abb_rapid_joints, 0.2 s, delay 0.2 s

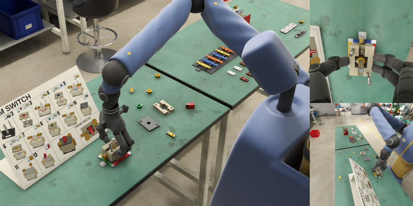R joints 116 1 -107 106 -68 20 11, 602 197 51, 0 -1 -100, -100 -7 0, 51, tips 0 -38 164, 15 36 163, -15 36 163. Torso joints 558. Base. Camera -404 939 1236, 57 -54 -62, -69 -72 0
MoveAbsJ [115.5,1.1,-106.6,106.4,-68.1,19.8,11.4], vmax, fine, tool0;
g_MoveTo 51.1;
Set_thumb [0.0,-37.9,163.6];
Set_index [15.2,35.7,162.8];
Set_middle [-15.2,35.8,162.5];
Set_torso [558.3];
Set_base [0.0,0.0,0.0];

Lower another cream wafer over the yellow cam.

MoveAbsJ [115.4,1.0,-107.1,106.5,-67.7,19.6,11.5], vmax, fine, tool0;
g_MoveTo 36.1;
Set_thumb [0.0,-31.1,161.7];
Set_index [15.2,31.6,162.1];
Set_middle [-15.2,31.5,161.8];
